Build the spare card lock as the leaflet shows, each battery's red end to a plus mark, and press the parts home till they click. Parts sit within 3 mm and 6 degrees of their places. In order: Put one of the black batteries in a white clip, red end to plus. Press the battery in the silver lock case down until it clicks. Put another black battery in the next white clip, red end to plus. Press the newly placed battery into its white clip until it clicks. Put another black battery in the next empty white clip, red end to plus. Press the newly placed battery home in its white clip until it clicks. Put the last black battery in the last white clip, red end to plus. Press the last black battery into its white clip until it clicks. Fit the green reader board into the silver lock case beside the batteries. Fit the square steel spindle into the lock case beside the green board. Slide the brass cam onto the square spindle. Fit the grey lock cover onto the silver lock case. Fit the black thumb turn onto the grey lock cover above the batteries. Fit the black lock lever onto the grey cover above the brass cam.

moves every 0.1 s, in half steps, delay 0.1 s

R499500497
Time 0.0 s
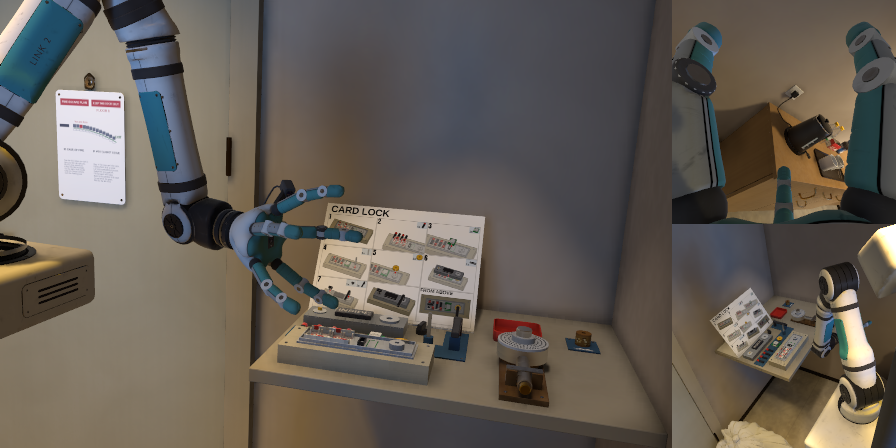C511 R500550464586507450449512415158t500410647i585472647m553573647r447573647l415472647e420449477

B503496496
B509486485
R504500501 B518473472
B525462461
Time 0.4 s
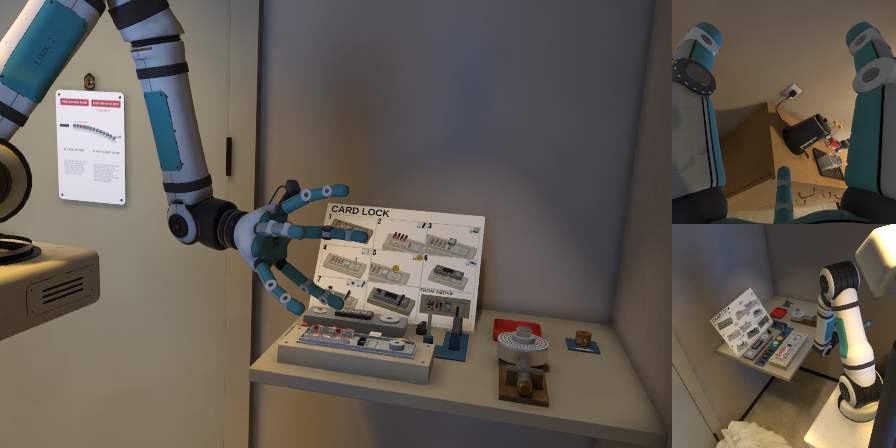C511 R504549461585507447447513416158t500410647i585472647m553573647r447573647l415472647e423449477

B529455453
B530453451
B528456454
B523464462
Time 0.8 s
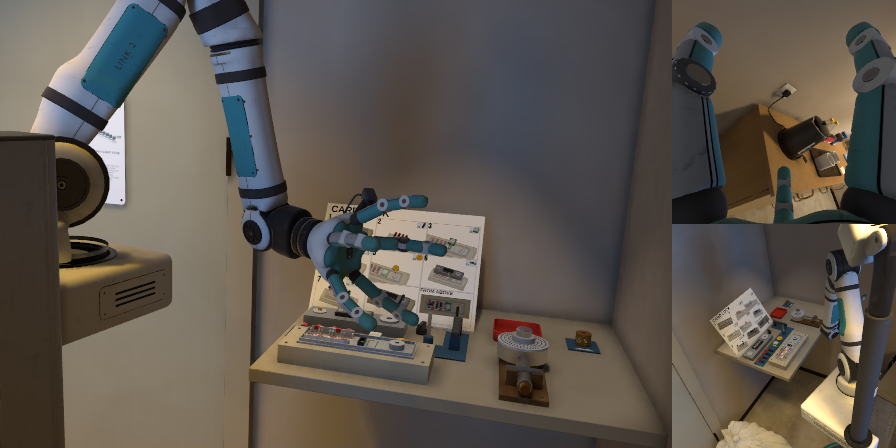C511 R530550450576507436436512424158t500410647i585472647m553573647r447573647l415472647e449449476

B515475473
B507488487
B506494491
B514489483
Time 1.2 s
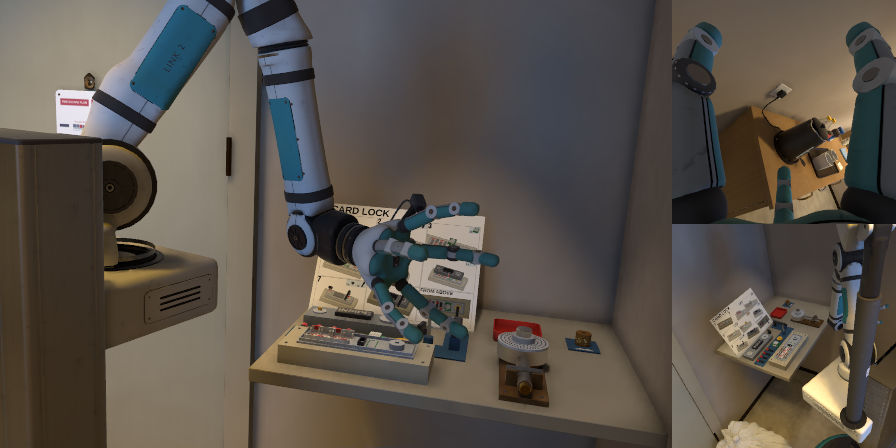C511 R542550441572507431431512429158t500410647i585472647m553573647r447573647l415472647e465449473

B525477469
B535467459
B540461452
B541460451
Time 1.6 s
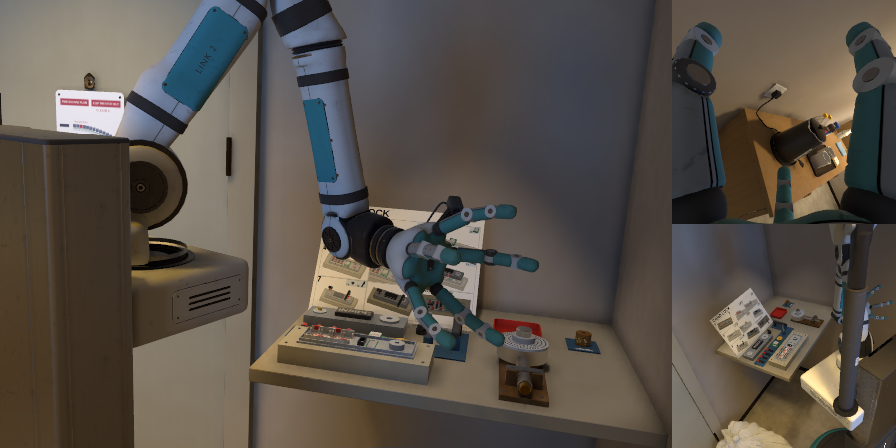C511 R555550434565507424424512436158t500410647i585472647m553573647r447573647l415472647e480449472

B536464455
B529472464
B519482475
hold
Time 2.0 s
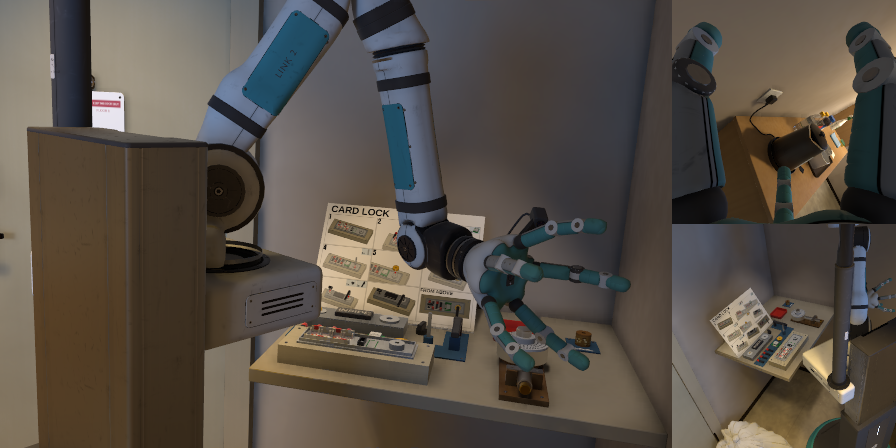C511 R574550421555507417417512446158t500410647i585472647m553573647r447573647l415472647e505449468

hold
hold
hold
hold
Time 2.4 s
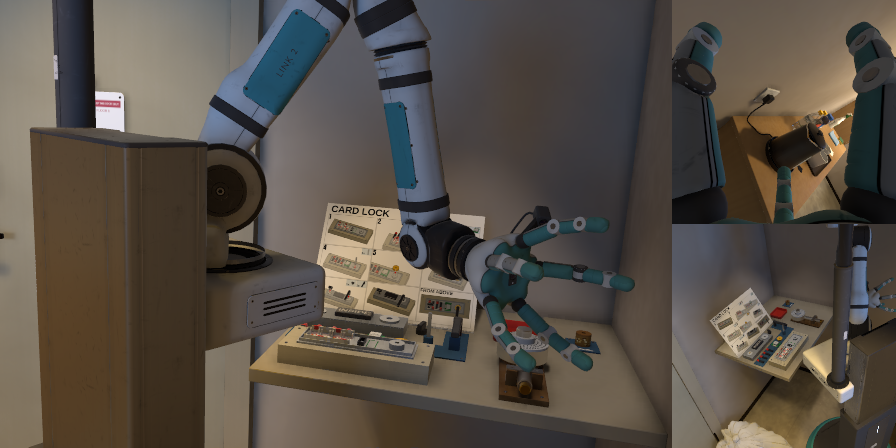C511 R573550420554507416416513447158t500410647i585472647m553573647r447573647l415472647e507449468

hold
hold
hold
hold
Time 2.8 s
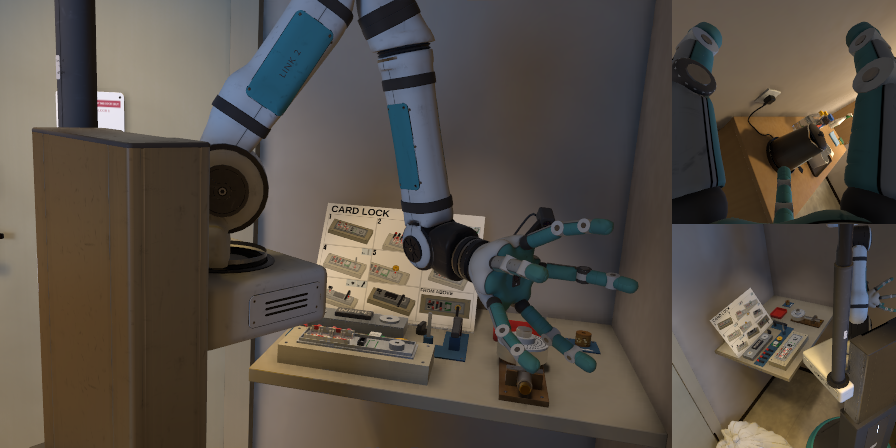C511 R574550420554507416416512447158t500410647i585472647m553573647r447573647l415472647e508449468

R498502499
R498512499e500514500
R500528500e498530499
R500542500e500542500
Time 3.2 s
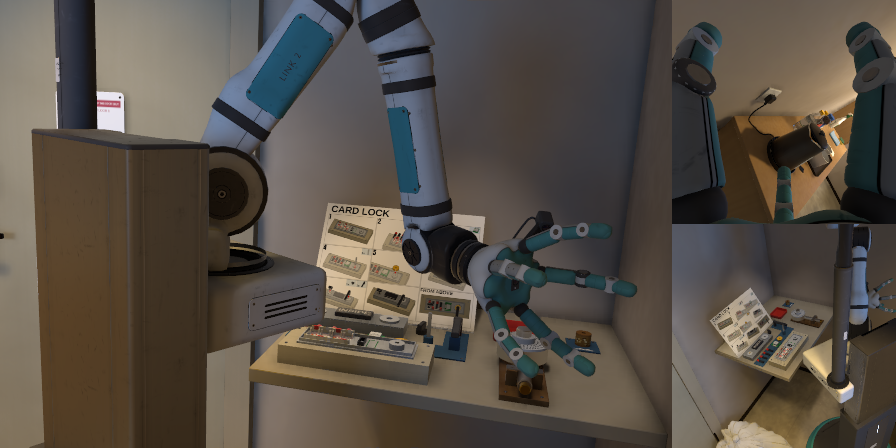C511 R574552420554507416416512447158t500410647i585472647m553573647r447573647l415472647e508450468

R499550497e508548501
R499548497e508546501
R498544499e506544502
R498538499e500540500
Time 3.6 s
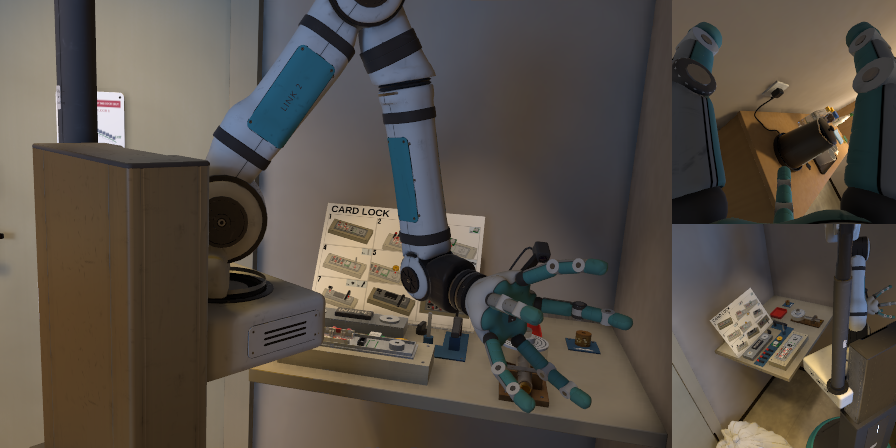C511 R574563420554507416416512447158t500410647i585472647m553573647r447573647l415472647e510460468

R498540499e500540500
R498538499e498540499
R500538500e498540499
R501538498e498540499
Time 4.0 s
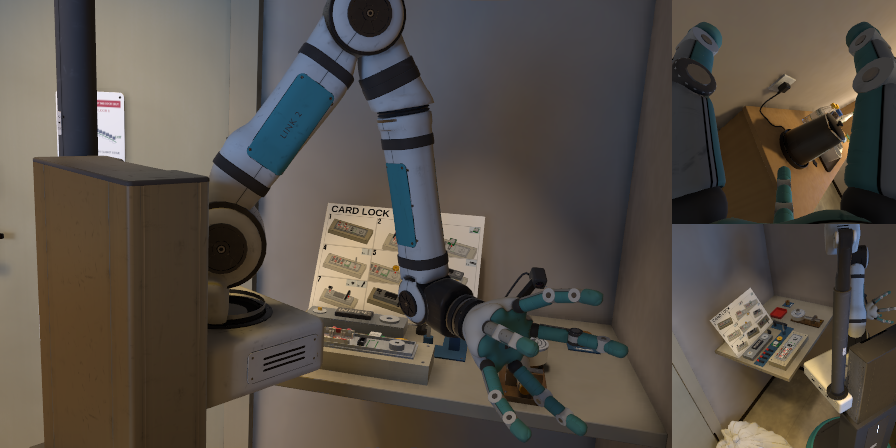C511 R574572420554507416416512447158t500410647i585472647m553573647r447573647l415472647e510469468

R499538497e498540499
R498532499e490534499
R498518499e486524497
hold
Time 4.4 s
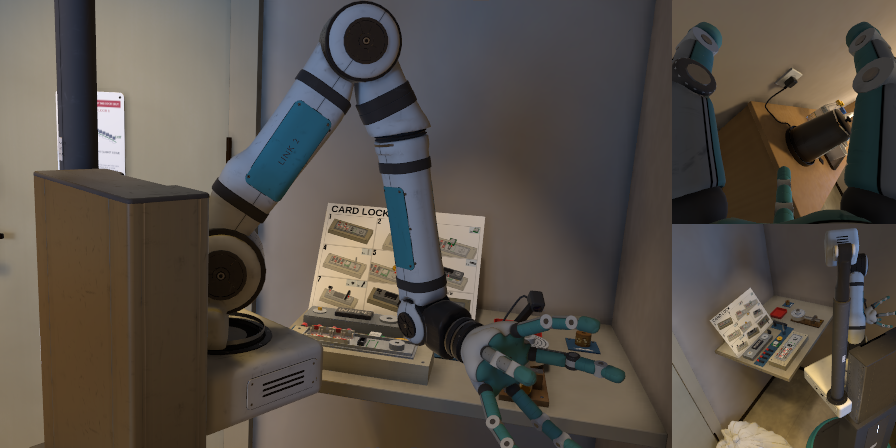C511 R574580420554507416416512447158t500410647i585472647m553573647r447573647l415472647e509478468

hold
hold
hold
hold
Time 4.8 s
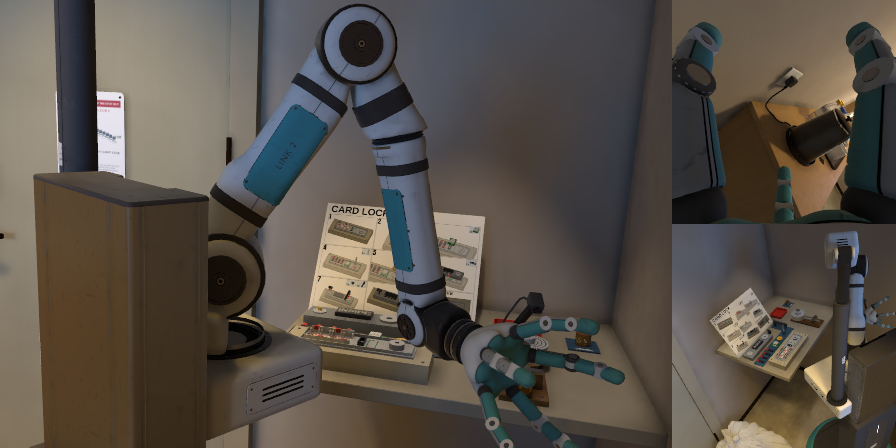C511 R574579420554507416416512447158t500410647i585472647m553573647r447573647l415472647e508479468

B501499500
B504495500
B507493499
B505494499
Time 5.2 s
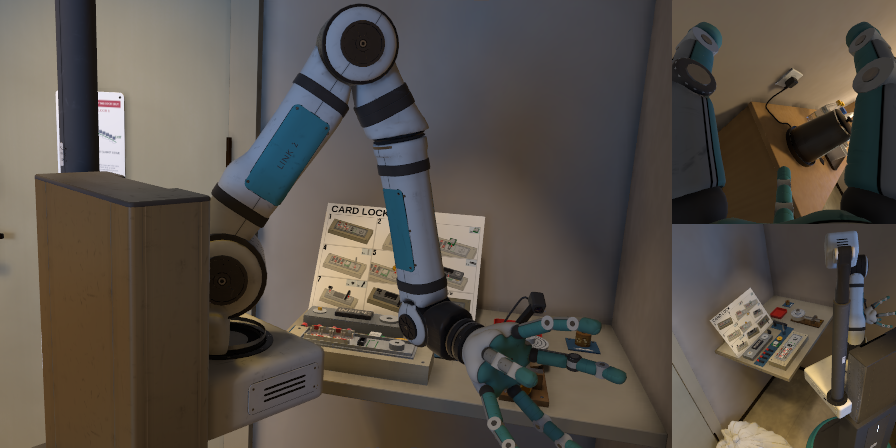C511 R575579420554507416416512447158t500410647i585472647m553573647r447573647l415472647e509479468

hold
hold
hold
hold
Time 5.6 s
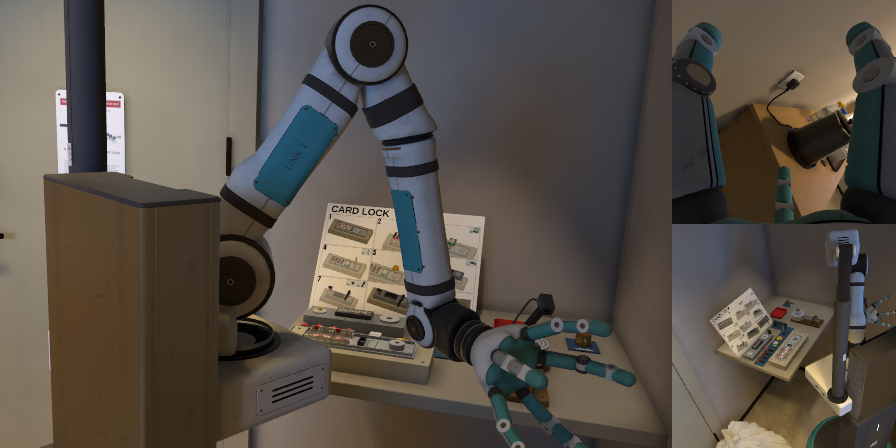C511 R577579420554507416416512447158t500410647i585472647m553573647r447573647l415472647e511479467

hold
hold
R499500502503500499500t500503500i497501500m498497500r502497500l503501500
R500502506505500497500t500506500i494502500m496495500r504495500l506502500
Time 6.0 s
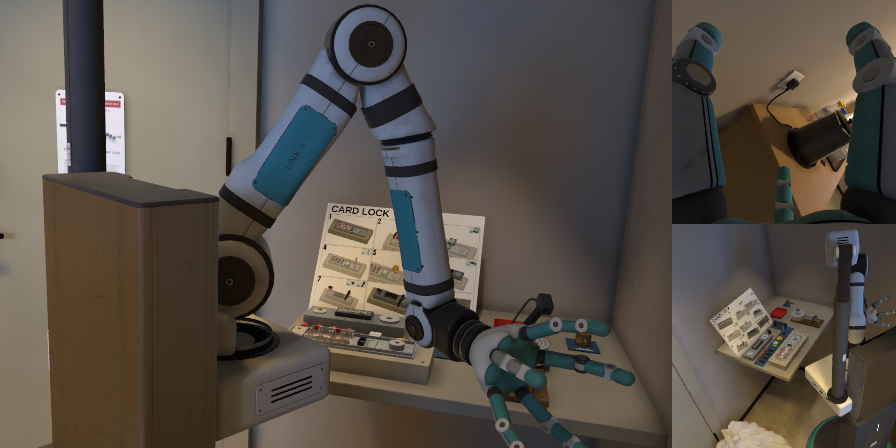C511 R577580420554507416416512447158t500410647i585472647m553573647r447573647l415472647e511479467

R501508515509500497500t500509500i491503500m495493500r505493500l509503500
R502512524515502494500t500510500i490503500m494492500r506492500l510503500
R503516535520502492500t500509500i490503500m494491500r506491500l510503500
R504520544524502491500t500507500i490503500m494491500r506491500l510503500
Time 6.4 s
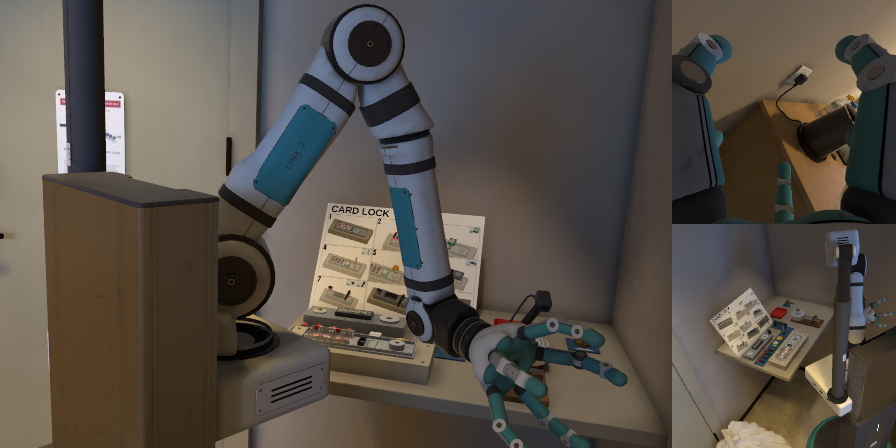C511 R577582424554512416416520449141t500421647i574476647m546564647r454564647l426476647e510479469

R502522551528504491500t500505500i490503500m494491500r506491500l510503500
R501524559531504489500t500505500i490504500m494491500r506491500l510504500
R499526565534504488500t500506500i490504500m493491500r507491500l510504500
R499524567534506488500t500508500i490504500m493491500r507491500l510504500
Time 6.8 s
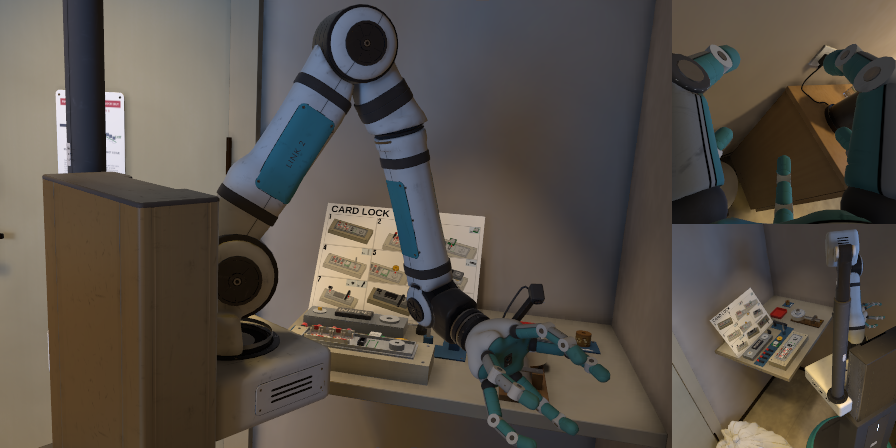C511 R578588436553525419417537457119t500429647i562480647m539553647r461553647l438480647e508478474

R495522570535506491500t500508500i489503500m493491500r507491500l511503500
R493522571535506491500t500509500i489503500m493491500r507491500l511503500
R490520575535506491500t500509500i489503500m493491500r507491500l511503500
R489520578534508492500t500509500i489504500m493491500r507491500l511504500
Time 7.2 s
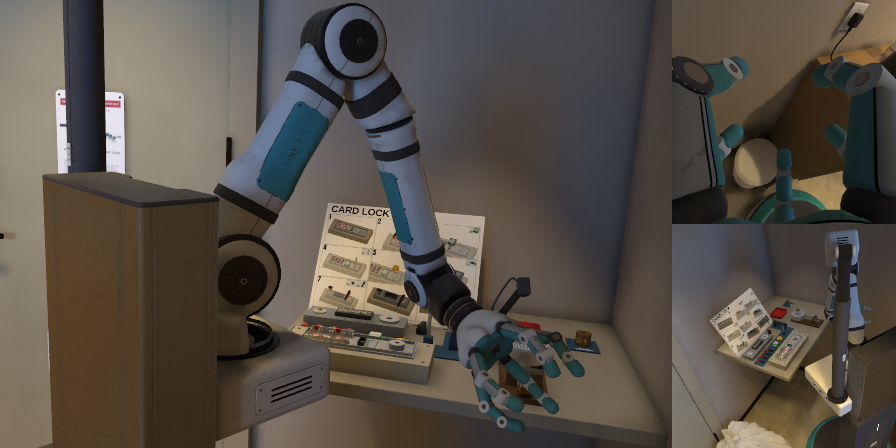C511 R577593452552541425420553473094t500439647i550484647m531542647r469542647l450484647e504477478

R485518582534508492500t500509500i489504500m493490500r507490500l511504500
R483516583536508493500t500509500i488504500m493490500r507490500l512504500
R478512583536508493500t500510500i488504500m493490500r507490500l512504500
R475510587535508495500t500511500i494502500m497495500r503495500l506502500
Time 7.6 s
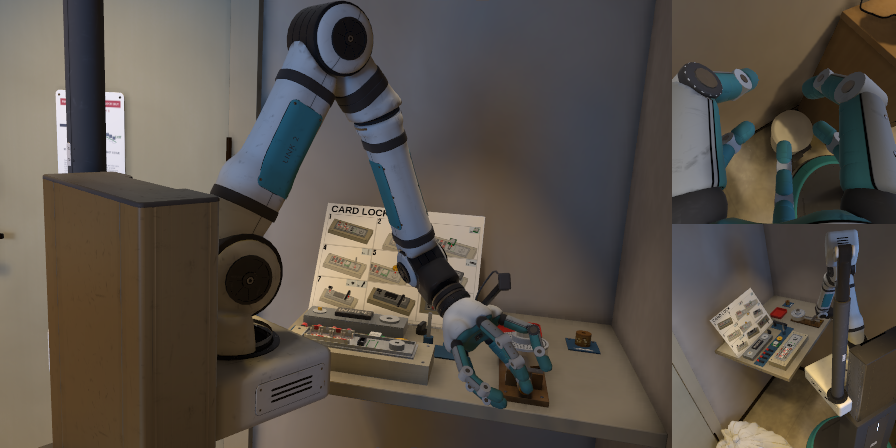C511 R574598471551556435422562492068t500451647i537488647m522531647r477531647l463488647e499476481

R472510590537510496500t500511499i494502499m496495499r504495499l506502499
R470510591537510498500t500511499
R467506592537510498500t500506500
R464504594536512499500t500505500r501499500
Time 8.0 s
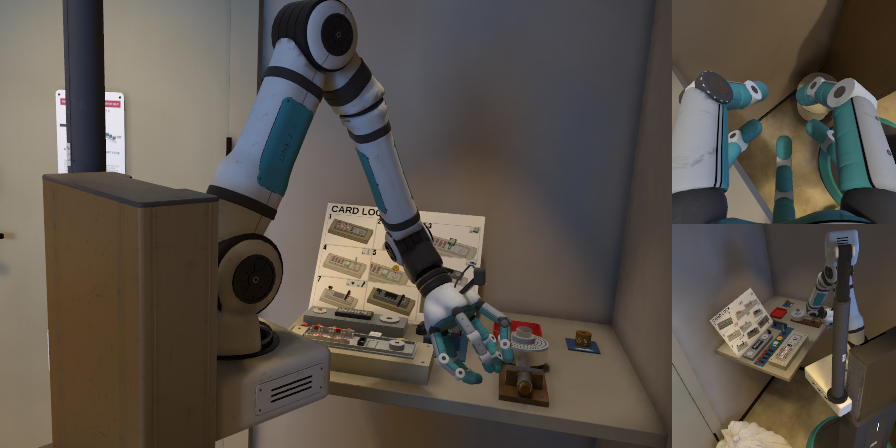C511 R568600492549570448425564515050t500464646i530490646m518526646r482526646l470490646e494474483

R460504594535512501500t500504500i499500500l501500500
R457502595535512501500t500509497i487504495m492489495r508489495l513504495
R453500596535512501500t500501500i499500500m500499500r500499500l501500500
R449498597537514504500t500503499i496501499m498496499r503496499l504501499
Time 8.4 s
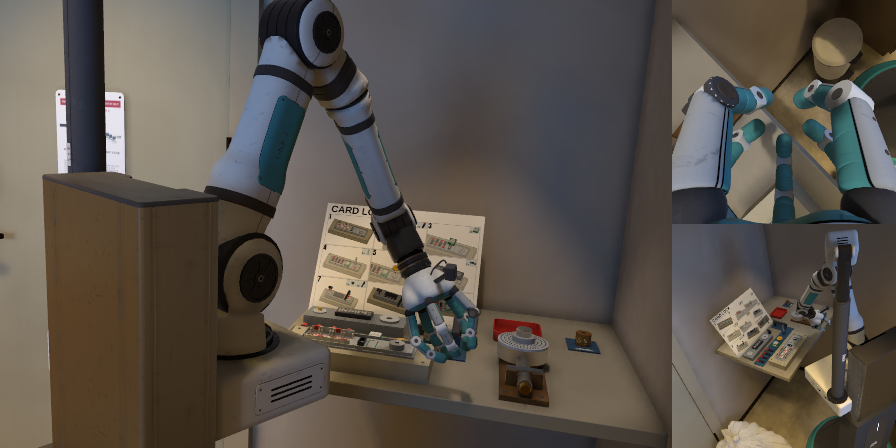C511 R559601514545581464428557538036t500471645i524492644m515520644r485520645l476492644e489473485

R445498595536514506500t500498501i506498502m504505502r496505502l494498502
R443498595536514506500t500499501
R439498595535514508500
R434498596535514510500m501502501
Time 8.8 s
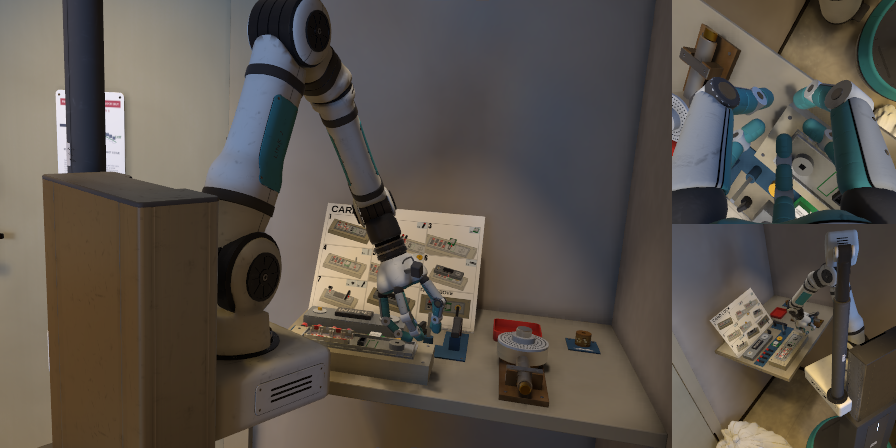C511 R546601536540590482431542559043t500470646i528491646m517523646r483523646l472491646e484473486

R432498595533514509500i501500501l499500501
R428498594532514511500
R425498593534514513500
R421500590533516515500
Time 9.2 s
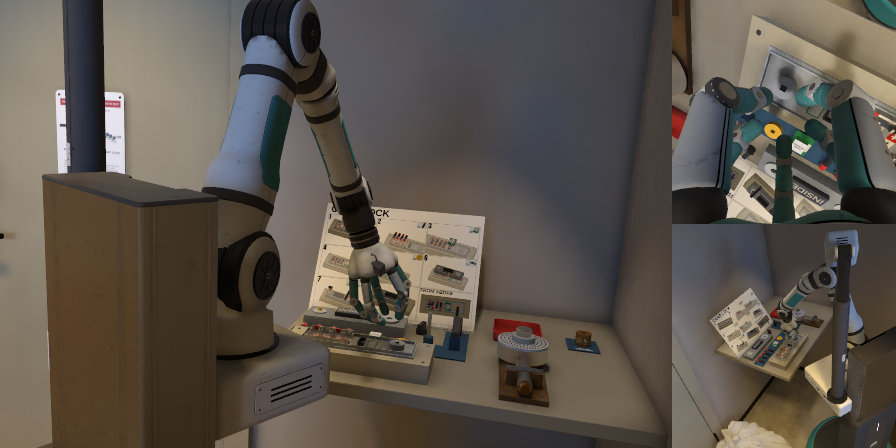C511 R531601559533594501437522574045t500469647i529491647m518525647r482524646l471491647e481473489

R418502587533516515500
R415504583532516517500
R412506580532516519500
R413506578530514518500
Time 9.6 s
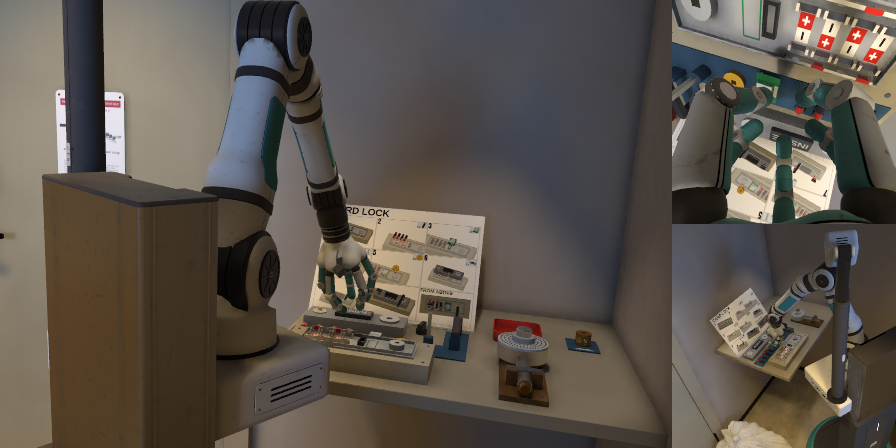C511 R513602579523595520446496584045t500469647i529491647m518525647r482524646l471491647e478474493

R415510571528514518500
R423516559523512518500
R436522546520510515500
R451530534515508511500
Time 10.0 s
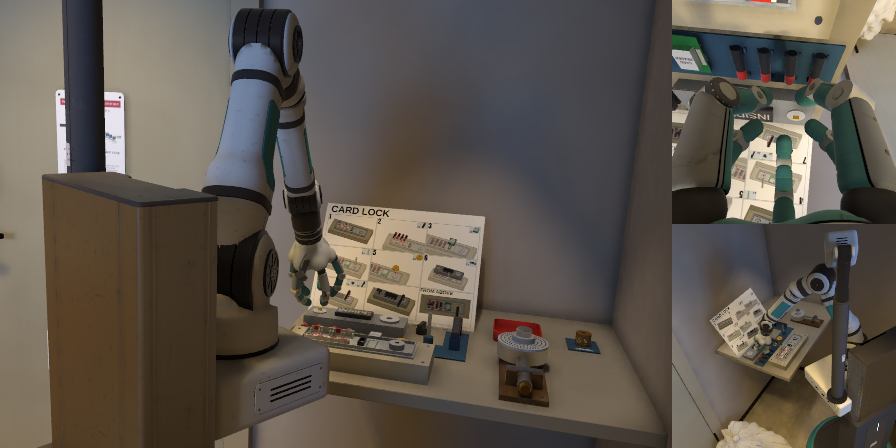C511 R495605595514592535456474586045t500469647i529491647m518525647r482524646l471491647e475476498

R466538520509504510500
R480540510506502506500
R493526502
R499508497
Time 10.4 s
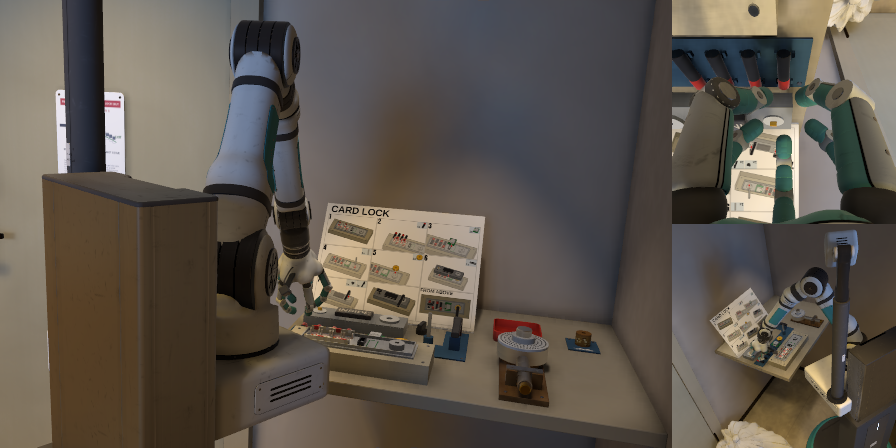C511 R488613600511591541461466586045t500469647i529491647m518525647r482524646l471491647e474480505

hold
hold
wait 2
R501496496
hold
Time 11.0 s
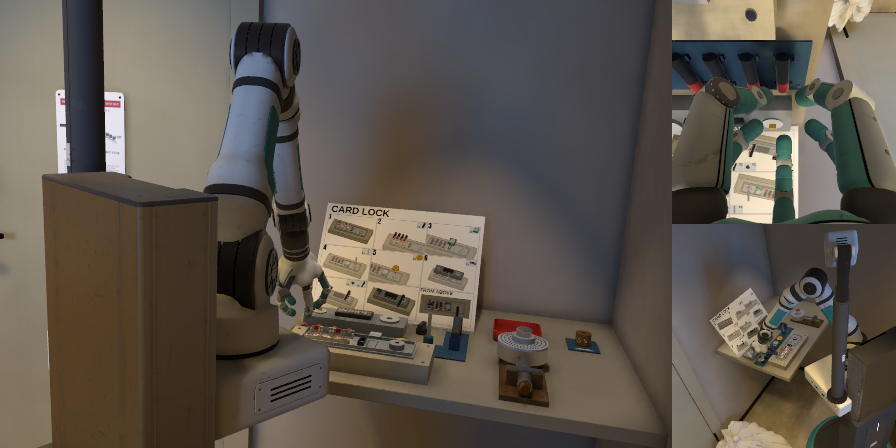C511 R488613599511591541461466585045t500469647i529491647m518525647r482524646l471491647e474480506

hold
hold
R501504496i499500500l501500500
R501514496t500508497i489503495m494491496r506492496l511503495
R501520496t500501500i498500500m499499500r500500501l502500500
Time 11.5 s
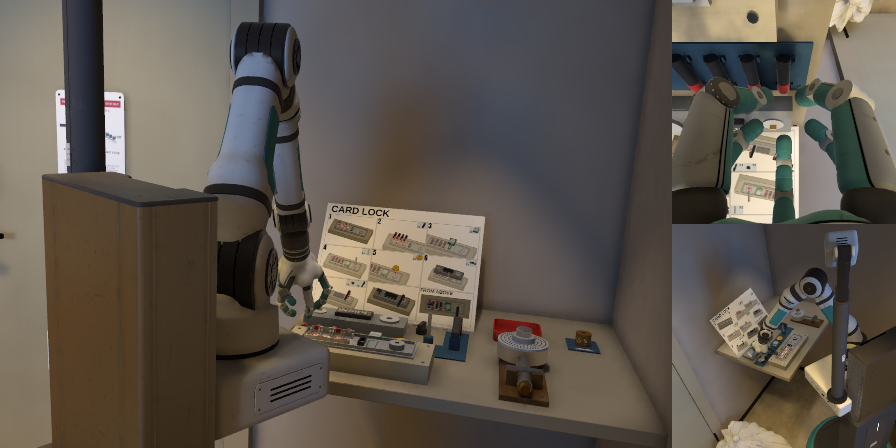C511 R488614599511591541461466585044t500470647i529491647m518525647r482524646l471491647e474480506

R501518496t500504499i493502498m496495498r503495499l507502498
R501510496t500512495i484506492m490486492r510487492l516506492
Rt500499501i503499501m502502501r499501501l497499501
hold
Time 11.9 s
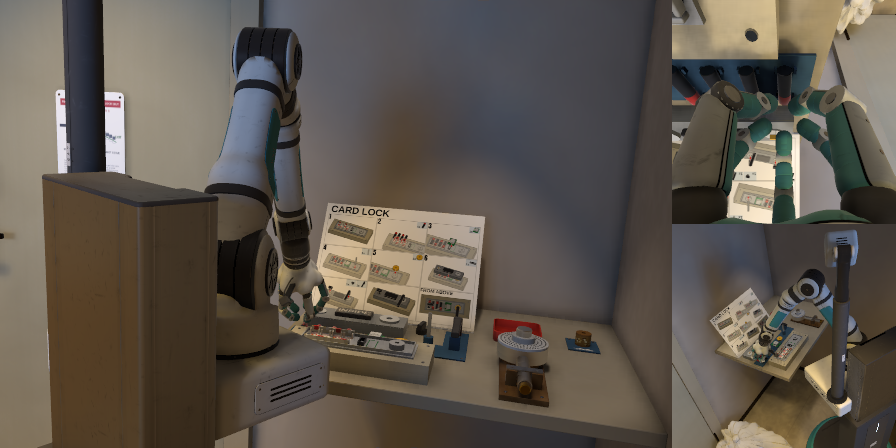C511 R488618599511591541461466585021t500479643i516495642m510514642r489515642l484495642e474482509

hold
R501510503
R503520509
R504524512
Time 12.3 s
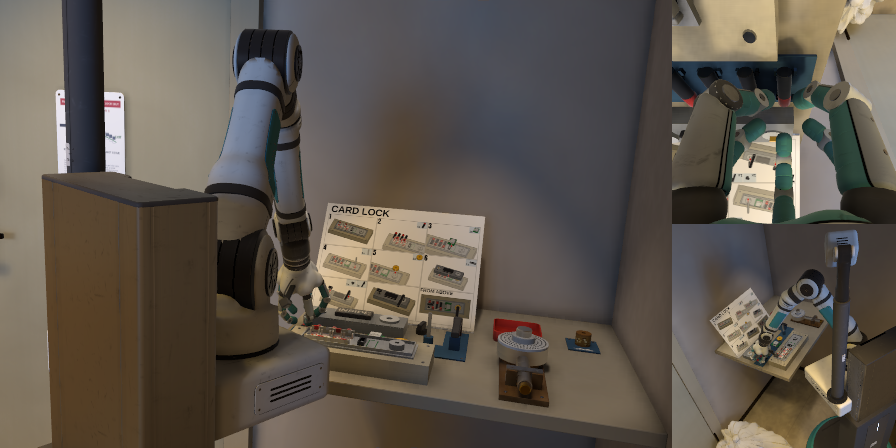C511 R488619600511591541461466585039t500472647i527491646m517523646r484522646l473491646e474482510

R504522508
R503514505
R501508503t500502500i499500500m499499500r501499500l501501500
R500504500499500502500t500504500i496501500m497497500r503496500l504502500
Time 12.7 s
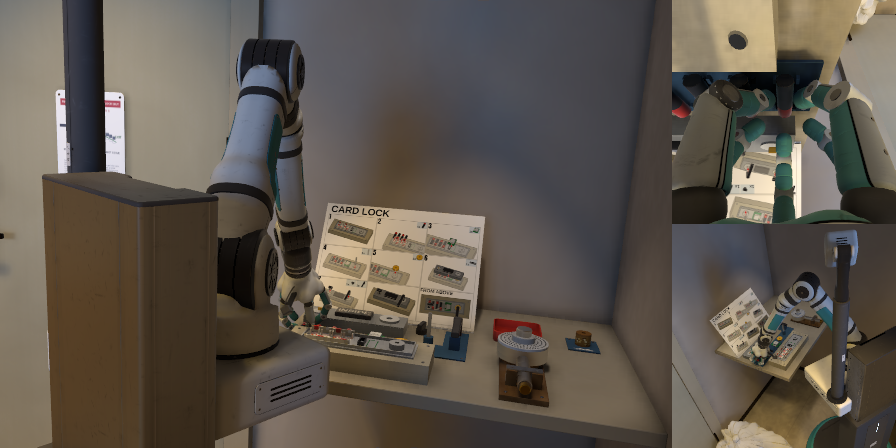C511 R489623602511591541461466585039t500473646i527491646m517523646r484522647l473491646e475486514

R500506500497500503500
R502504501491500501500t500503501i496501501m498497500r503496500l504501500
R502504501487500502500t500497501i502499501m498496500r503497500l504501500
R501504503484500503500m498496500r502498500l504501500
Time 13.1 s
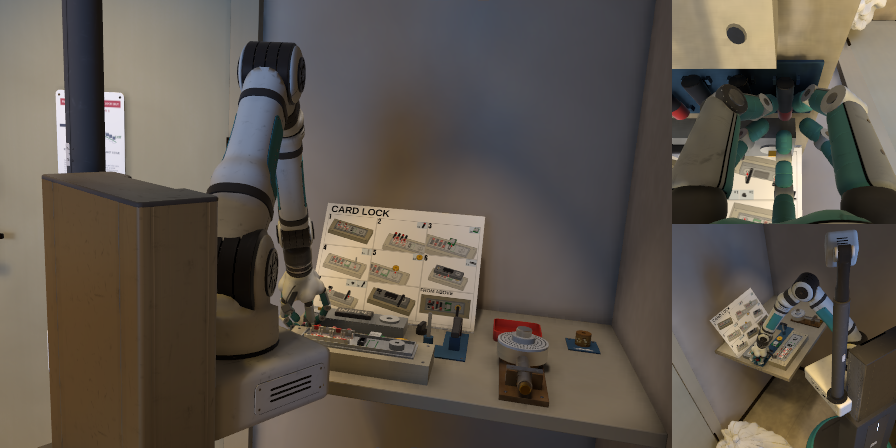C511 R489624602510593537461470587030t500478646i523494646m514520646r486518647l477493646e475487515

R501506503484500505500t500503499i494501498m497496498r504495497l506502498
R500506500484500505500t500508497i487503495m493491494r507491494l511503494
R501506498484500505500t500512495i483505491m491488491r509487491l515505491
R500504500484500505500i484502492r507490493l511504493
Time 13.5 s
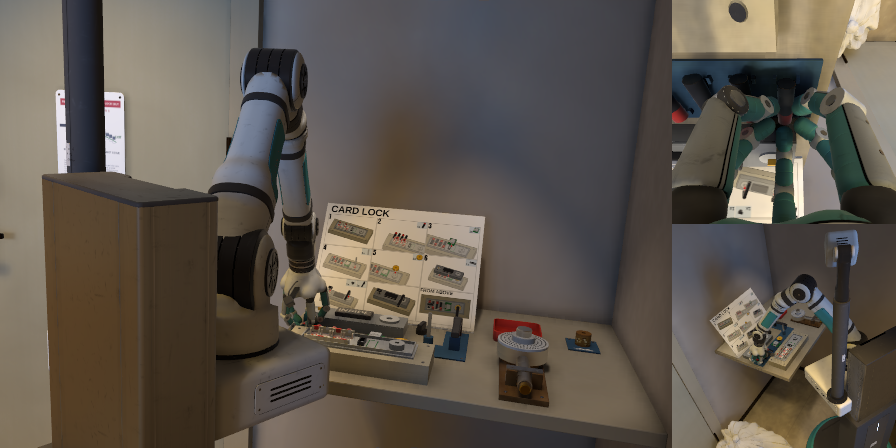C511 R489625603506597525462479590016t500481644i520497645m509513643r492512643l486495643e476489518

R500502500486500504500t500509496i485499493m496494496l507502496
R501504498489500503500i489496496m496495497r505493496
R499504497491500503500i489495496r504494496l505503497
hold
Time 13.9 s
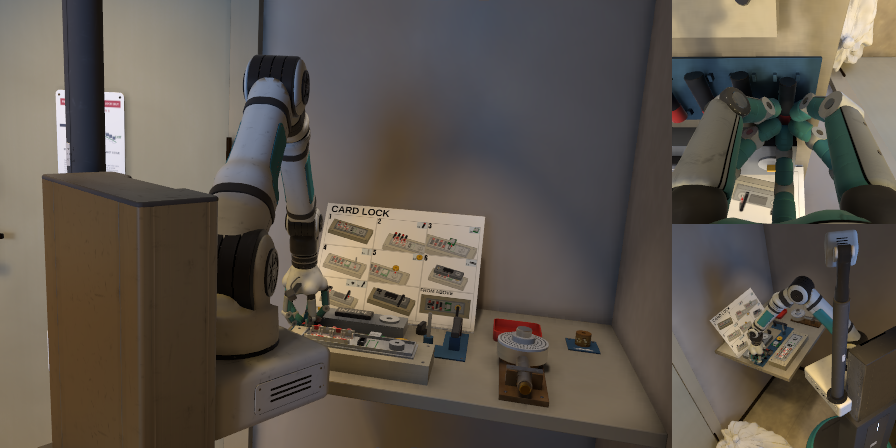C511 R489625603504599516463487592011t500482645i517499643m508509641r493510642l490496640e477492521

hold
Ri488494495m495496497r504495497l505504497
hold
R499502496
R499494496i488493495m494496496l505505496
R501478490
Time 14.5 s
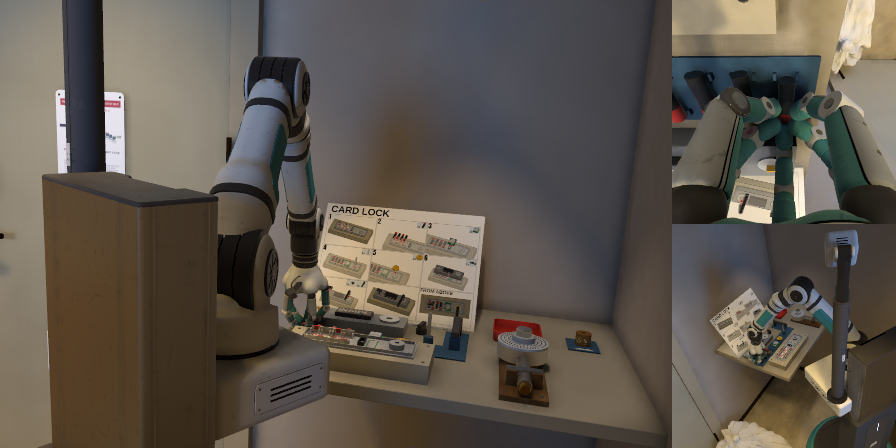C511 R489625603503599515463488592011t500482645i517498644m508509641r493509642l490496641e477492521

R505448472i488492495
R511424449t500511494i487493495m496496497r504494495l504502498
R518422420
R524436396t500510495i489493496m498498499r503495497l501501500
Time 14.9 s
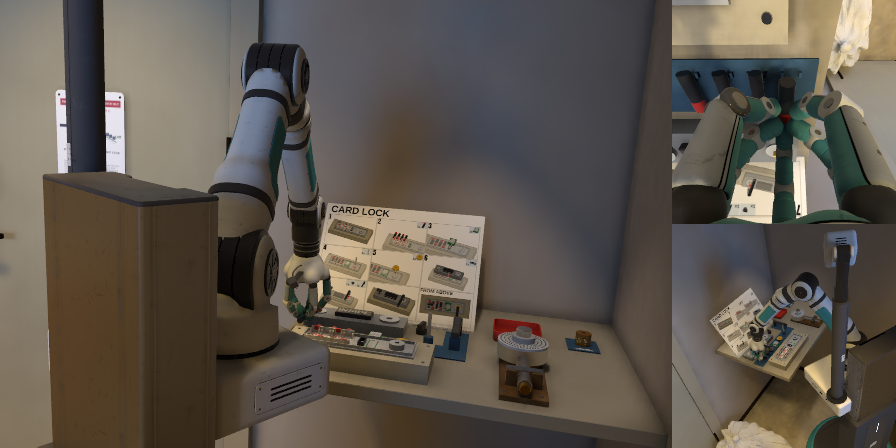C511 R491616598503599514463488592010t500482645i517498644m506508640r494509642l492497639e477485513

R526464391t500508496i491493497m499500500r502497499l499501501
R524488398t500507496i489493496m498499499r503496498l500502500
R517504423i488493495r503496497
R510508451t500505497i490500495m499500500r502497498l499502500
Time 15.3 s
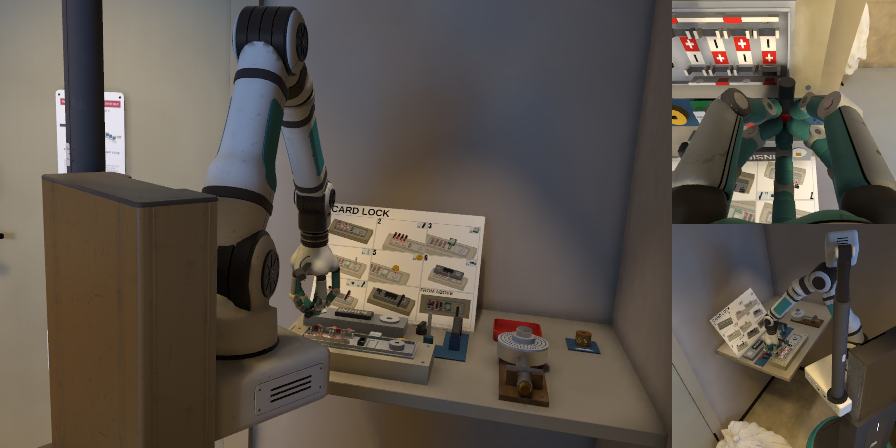C511 R496607576503599515463487592009t500483644i518498645m507508641r494508642l492496640e477475495

R506504477t500502499i494499497m501503502r499500500l496500502
R501500492498500499500t500499500i498497499m503507503r497504502l492499504
Ri497497498m502505502r498503501l493500503
Ri499496500m503505503r498503502l494500503
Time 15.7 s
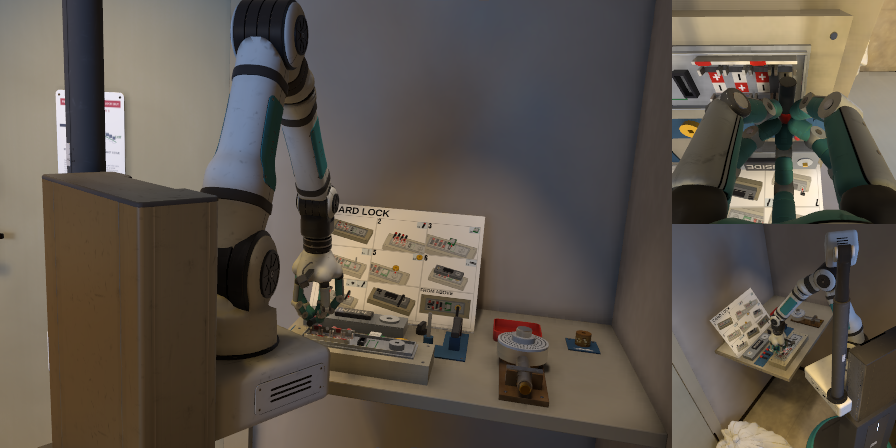C511 R497609569503599514463488592012t500483644i518498644m508510642r493510643l489495642e477474492

Rt500502499i497498499m500501500r501500500l499500500
R501504496502496501500m499499500
R500508494503492499500i496499498l502500499
R500510494503492499500
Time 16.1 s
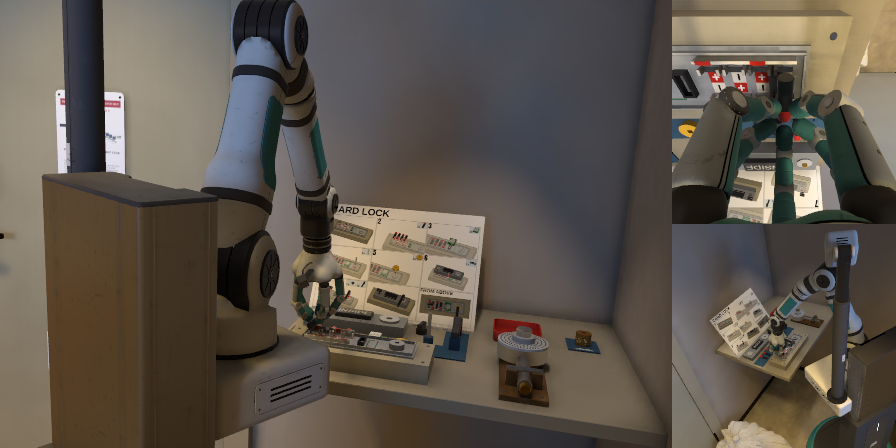C511 R497609570503599514462488592016t500482645i518497645m509513643r492511644l485495643e477474492

R499508497
R501506498
R501504498
Rt500499501i499497500m502503501r498502501l497499502
